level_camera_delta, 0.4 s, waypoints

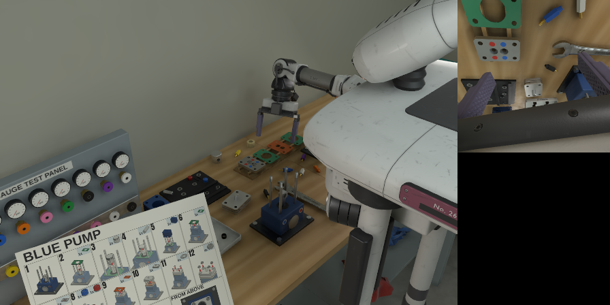R 130 799 1331, -15 93 -34, 90 -1 -43, 110. Base. Camera 1751, -2 54 84, 100 3 0

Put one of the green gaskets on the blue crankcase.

R472560566491538507500
